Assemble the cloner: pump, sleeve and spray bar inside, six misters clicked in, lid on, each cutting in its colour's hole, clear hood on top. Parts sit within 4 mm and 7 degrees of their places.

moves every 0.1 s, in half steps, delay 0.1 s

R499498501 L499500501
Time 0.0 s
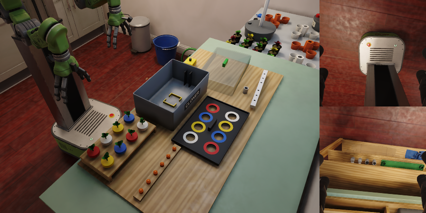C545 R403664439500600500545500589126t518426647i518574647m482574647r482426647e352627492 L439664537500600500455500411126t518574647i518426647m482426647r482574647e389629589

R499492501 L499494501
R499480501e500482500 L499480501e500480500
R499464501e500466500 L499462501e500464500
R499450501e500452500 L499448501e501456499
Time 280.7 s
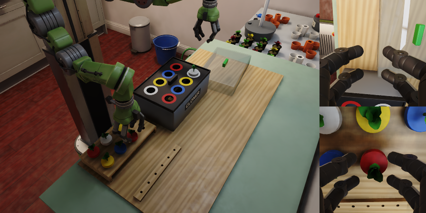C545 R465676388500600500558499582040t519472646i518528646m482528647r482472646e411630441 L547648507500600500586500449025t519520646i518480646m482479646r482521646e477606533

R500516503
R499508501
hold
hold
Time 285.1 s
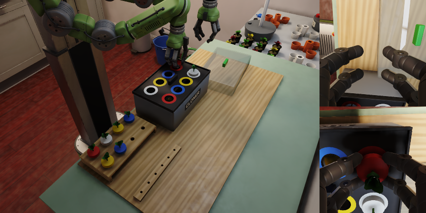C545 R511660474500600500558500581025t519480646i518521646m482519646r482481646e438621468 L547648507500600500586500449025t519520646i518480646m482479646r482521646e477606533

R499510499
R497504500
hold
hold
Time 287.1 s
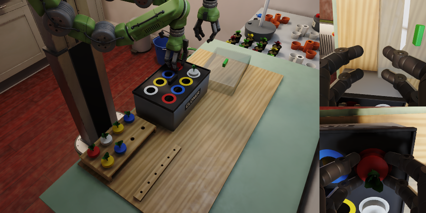C545 R511661474500600500558500581033t519475646i518524646m482523646r482477646e437622468 L547649507500600500586500449025t519520646i518480646m482479646r482521646e477606533

R482430478m500504500r500496500
R463432458r500499500
R444456435
R431482419
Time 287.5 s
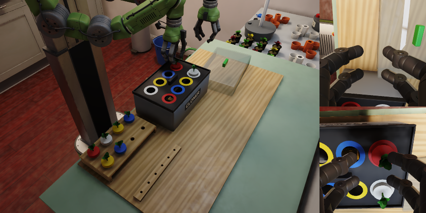C545 R506648468501600500558500581040t519472646i518528646m482528646r482472646e435615467 L547649508499600500586500449025t519520646i518480646m482479646r482521646e477606533

R427500412
R427502412499498501500
R428504413
R428504413
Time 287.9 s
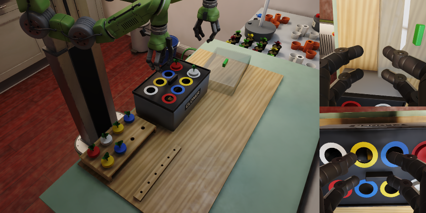C545 R492647450501600500558499582040t519472646i518528646m482528646r482472646e422614460 L547648507500600500586500449025t519520646i518480646m482479646r482521646e477606533

R428506413
R428508413
R428516413
R428526413
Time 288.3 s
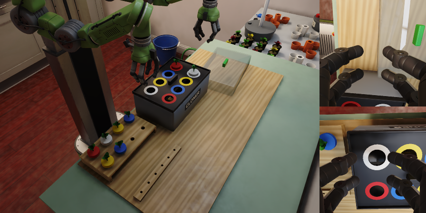C545 R477649432501600500558500582040t519472646i518528646m482528646r482472646e410614457 L547648507500600500586500449025t519520646i518480646m482479646r482521646e477606533

R431536416
R435544421
R437550425
R438554426
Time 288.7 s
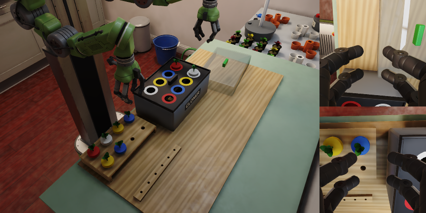C545 R465655417501600500558500582040t519472646i518528646m482528646r482472646e403619455 L547648507500600500586500449025t519520646i518480646m482479646r482521646e477606533

R438556426
R442558431
R460560452
R479560478
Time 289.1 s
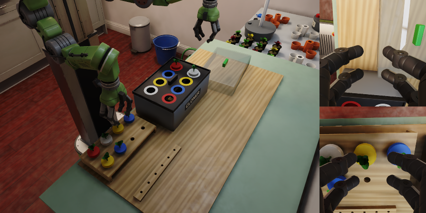C545 R453667402500600500558500582040t519472646i518528646m482528646r482472646e399625453 L547648507500600500586500449025t519520646i518480646m482479646r482521646e477606533

R493550493
R497538500
R500524503
R498516504
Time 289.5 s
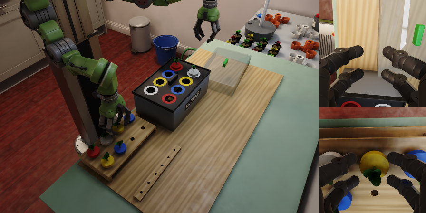C545 R450679399500600500558500582040t519472646i518528646m482528646r482472646e398630453 L547648507500600500586500449025t519520646i518480646m482479646r482521646e477606533

R499508501
hold
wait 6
R500500503t500504500i500496500m500496500r500504500
hold
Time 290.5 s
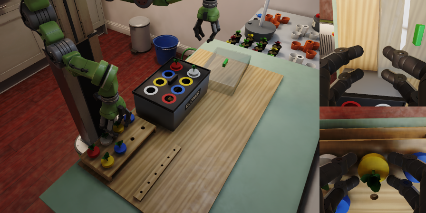C545 R451681399500600500558500582040t519472646i518528646m482528646r482472646e397631454 L547648507500600500586500449025t519520646i518480646m482479646r482521646e477606533

Rt500504500i500496500m500496500r500504500
R499500501t500504500i500496500m500496500r500504500
Rt500504500i500496500m500496500r500504500
R499496501t500504500i500496500m500496500r500504500
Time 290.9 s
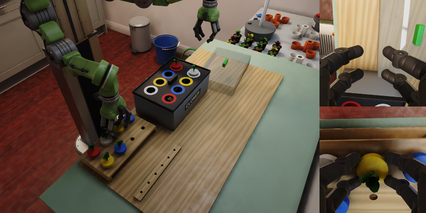C545 R451681399500600500558500582030t519477646i518523646m482523646r482477646e397631454 L547648507500600500586500449025t519520646i518480646m482479646r482521646e477606533

R499472501t500499500i500501500m500499500r500499500
R503444503t500502499i500496499m500496499r500504499
R518422513t500506498i500490497m500491497r500510497
R535412528t500509497i500486496m500487496r500514496
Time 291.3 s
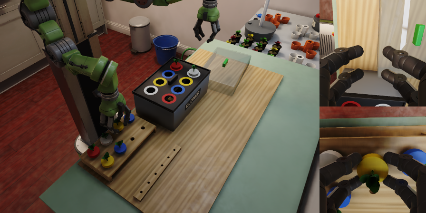C545 R451675399500600499558500582028t519478646i518522646m482522646r482478646e398629453 L547648507500600500586500449025t519520646i518480646m482479646r482521646e477606533

R550410538i500488496
R558420544
R567434550
R574448554
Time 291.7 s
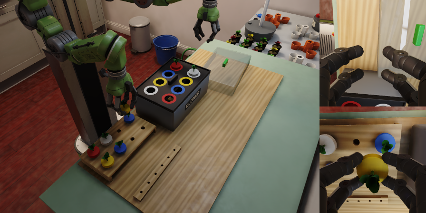C545 R461658406500600499558501582024t519480646i518520646m482520646r482480646e403620452 L547648507500600500586500449025t519520646i518480646m482479646r482521646e477606533

R581468558
R585482563
R586494564
R586500564501500499500
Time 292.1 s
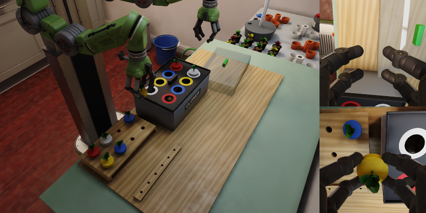C545 R478650418500600499558501582024t519480646i518520646m482520646r482480646e413615451 L547648507500600500586500449025t519520646i518480646m482479646r482521646e477606533

R585502563
R586502561
R588502563
R586502564
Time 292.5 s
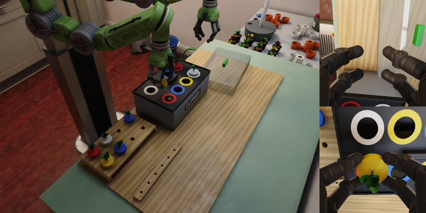C545 R496650431499600499558501582024t519480646i518520646m482520646r482480646e427615452 L547649507500600500586500449025t519520646i518480646m482479646r482521646e477606533

R585502563
R581504558
R561518544
R536532526
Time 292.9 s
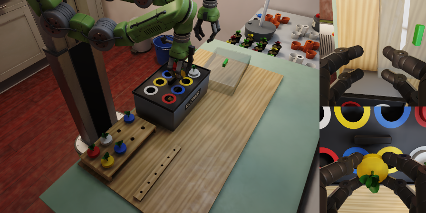C545 R515651444499600499558501582024t519480646i518520646m482520646r482480646e443613456 L547649507500600500586500449025t519520646i518480646m482479646r482521646e477606533

R512538510
R500534500
R494526497
R496520498
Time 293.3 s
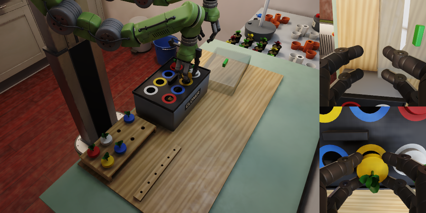C545 R520658448499600500558501582024t519480646i518520646m482520646r482480646e446615457 L547649507500600500586500449025t519520646i518480646m482479646r482521646e477606533

R497516500
R497510500
R497504500
hold
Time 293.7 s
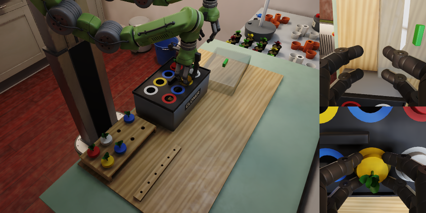C545 R520662448500600500558500582024t519480646i518520646m482519646r482480646e445617457 L547649507500600500586500449025t519520646i518480646m482479646r482521646e477606533

hold
R496498498
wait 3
R496498498
hold
R496498498
hold
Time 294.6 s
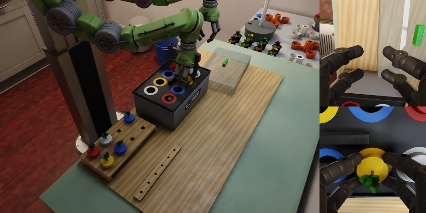C545 R520662448500600500558500582024t519480646i518520646m482519646r482480646e445617457 L547649507500600500586500449025t519520646i518480646m482479646r482521646e477606533

hold
R496500498t500504499i500494498m500495498r500506498
Rt500501500i500499500m500499500r500501500
R497500500t500499500i500501500m500501500r500499500
Rt500498500i500501500m500501500r500498500
Rt500498500i500502500m500502500r500498500
R496496498t500497500i500503500m500503500r500497500
R496470498t500495500i500506500m500507500r500494500
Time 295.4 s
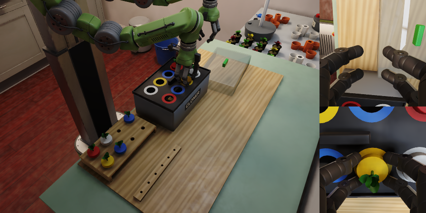C545 R520662448500600500558500582028t519478646i518522646m482521646r482478646e445617457 L547649507500600500586500449025t519520646i518480646m482479646r482521646e477606533

R493440498
R476424487t499497500
R451428472
R425450456
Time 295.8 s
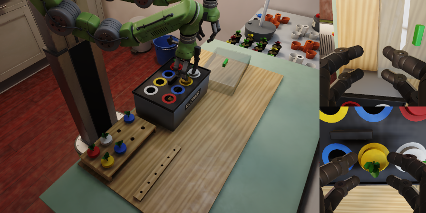C545 R518653447500600500558500582039t519473646i518527646m482528646r482472646e445614457 L547649507500600500586500449025t519520646i518480646m482479646r482521646e477606533

R406478445
R397496441
R397500438
R398500440
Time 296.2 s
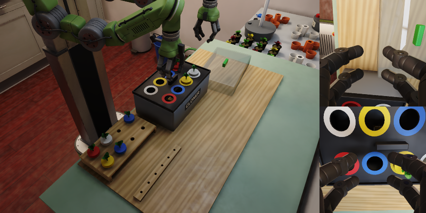C545 R501646437501600500558499582040t518472646i518528646m482528646r482472646e431612454 L547648507500600500586500449025t519520646i518480646m482479646r482521646e477606533

R400504441
R401514443
R404528445
R412550448
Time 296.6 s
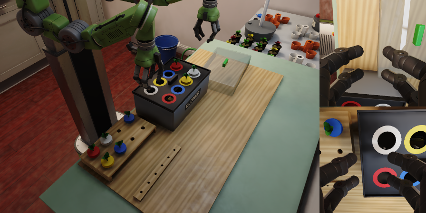C545 R481647424501600500558499582040t518472646i518528646m482528646r482472646e414613453 L547648507500600500586500449025t519520646i518480646m482479646r482521646e477606533

R420572454
R433586462
R446592469
R465586481
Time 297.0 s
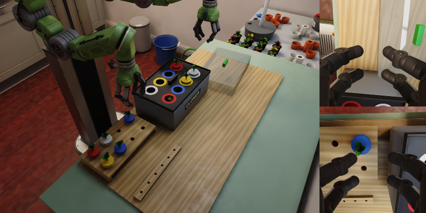C545 R466658416501600500558499582040t518472646i518528646m482528646r482472646e403623454 L547648507500600500586500449025t519520646i518480646m482479646r482521646e477606533

R482574493
R493554498
R497538500
R499524501
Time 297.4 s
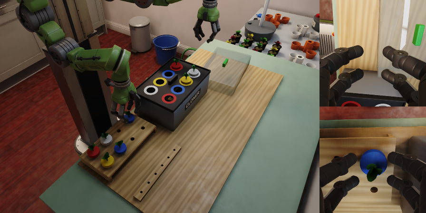C545 R460677412500600500558500582040t518472646i518528646m482528646r482472646e399632456 L547648507500600500586500449025t519520646i518480646m482479646r482521646e477606533

R499516501
hold
hold
hold
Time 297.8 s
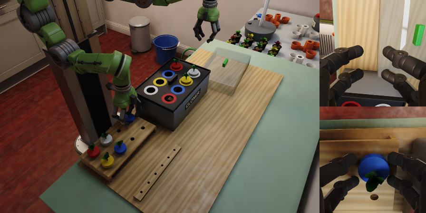C545 R460681412500600500558500582040t518472646i518528646m482528646r482472646e398634456 L547648507500600500586500449025t519520646i518480646m482479646r482521646e477606533

R499500501
Rt500502500i500498500m500498500r500502500
Rt500504500i500496500m500496500r500504500
R500500500
Rt500504501i500496501m500496501r500504501
Rt500504501i500496501m500496501r500504501
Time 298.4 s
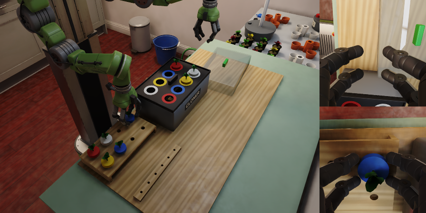C545 R460681412500600500558500582035t518475646i518525646m482526646r482474646e398634456 L547648507500600500586500449025t519520646i518480646m482479646r482521646e477606533

R497500500t500505500i500496500m500496500r500505500
R497494500t500506500i500494500m500494500r500506500
R499468501t500501500i500499500m500499500r500503500
R501438504t500504498i500494498m500494498r500505498
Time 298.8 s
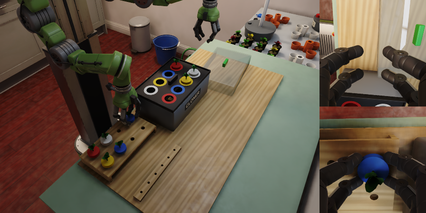C545 R460680412500600500558500582027t518479647i518522647m482522647r482479647e399634456 L547648507500600500586500449025t519520646i518480646m482479646r482521646e477606533

R510412516t500508497i500489496m500488496r500510496
R521400530t500510496i500485495m500485495r500514495
R534400545
R545412556
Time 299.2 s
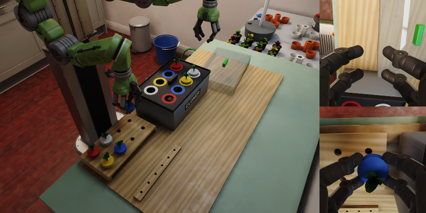C545 R462664415500600499558500582024t518481647i518520646m482521647r482480646e401626455 L547648507500600500586500449025t519520646i518480646m482479646r482521646e477606533

R556430568
R565450579
R570474585
R573490588
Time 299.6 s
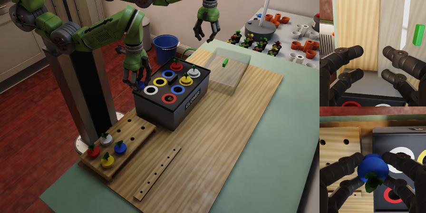C545 R474649428500600499558501582023t519481646i518520646m482521647r482480646e408615456 L547648507500600500586500449025t519520646i518480646m482479646r482521646e477606533

R573500588
R573504591
R573506591
R570508585
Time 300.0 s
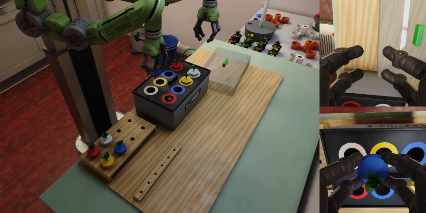C545 R488648444499600499558501582023t519481646i518520646m482521647r482480646e419614459 L547648507500600500586500449025t519520646i518480646m482479646r482521646e477606533

R551526562
R527544535
R508546514
R499536501
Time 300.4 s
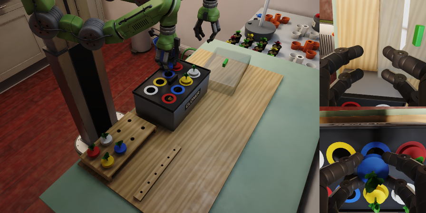C545 R501654461499600499558501582023t519481646i518520646m482521647r482480646e429618463 L547649508500600500586500449025t519520646i518480646m482479646r482521646e477606533

R496526498
R496522498
R497516500
R499510499
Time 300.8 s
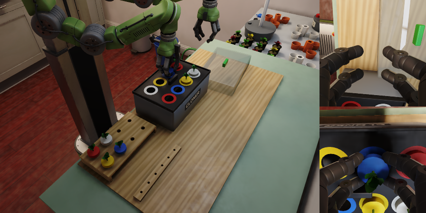C545 R501660461500600500558500582023t519481646i518520646m482521647r482480646e428623463 L547648507500600500586500449025t519520646i518480646m482479646r482521646e477606533

hold
hold
hold
R496500498t500506498i500490497m500490497r500509497
